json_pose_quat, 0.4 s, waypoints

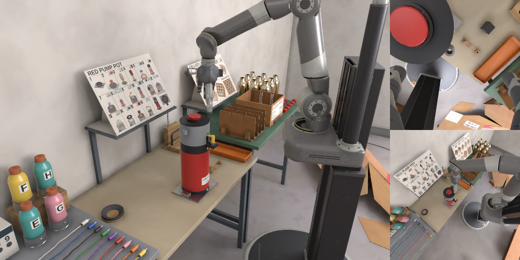R 508 -60 421, 1 -4 -100, 26 -96 4, 148, tips 0 -87 176, 30 122 159, 0 85 178, -30 122 159. Base. Camera 287 1308 930, 18 -89 -42, -98 -20 -1
{"arm": {"position": [0.508, -0.060, 0.421], "rotation": [0.022, 0.991, 0.131, 0.005], "gripper": 0.148, "thumb": [0.000, -0.087, 0.176], "index": [0.030, 0.122, 0.159], "middle": [0.000, 0.085, 0.178], "ring": [-0.030, 0.122, 0.159]}, "base": [0.000, 0.000, 0.000]}

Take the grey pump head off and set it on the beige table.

{"arm": {"position": [0.542, 0.003, 0.437], "rotation": [0.022, 0.982, 0.188, 0.005], "gripper": 0.149, "index": [0.030, 0.125, 0.156], "middle": [0.000, 0.084, 0.178], "ring": [-0.030, 0.126, 0.156]}}
